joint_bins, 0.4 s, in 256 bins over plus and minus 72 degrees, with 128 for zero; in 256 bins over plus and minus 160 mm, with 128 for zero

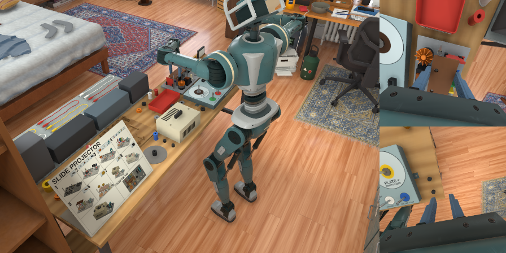R joints 75 85 -82 101 -93 84 1, 390 -473 152, 0 0 -100, 26 -96 0, 31. L joints 88 14 -106 68 95 -74 -21, 543 66 100, 0 0 -100, 96 28 0, 55. Torso joints 447. Base. Camera -797 1195 1201, 55 -51 -67, -69 -73 -1

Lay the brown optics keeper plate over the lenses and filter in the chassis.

128 128 128 128 128 128 128 71 126 128 128 127 127 129 128 106 128 128 128 128
